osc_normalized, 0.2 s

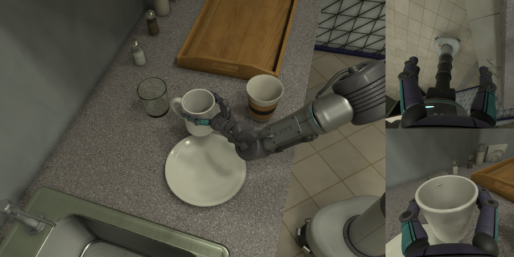R 373 -519 1032, -6 -99 -15, -100 6 0, 72, tips 0 -45 96, 8 39 99, -8 38 97. L 275 -22 1163, 0 0 -100, 0 -100 0, 83, tips 0 50 96, 8 -49 97, -8 -49 97. Camera 665 -167 1607, -33 -46 -82, -72 69 -9

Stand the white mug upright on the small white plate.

[0.177, 0.212, 0.002, -0.024, 0.000, 0.130, -0.38, 0.000, 0.000, 0.000, 0.000, 0.000, 0.000, 0.000, 0.000, 0.000, 0.000, 0.000, 0.000, 0.000, 0.000, 0.000, -1.00, 0.000, 0.000, 0.000, 0.000, 0.000, 0.000, 0.000, 0.000, 0.000]
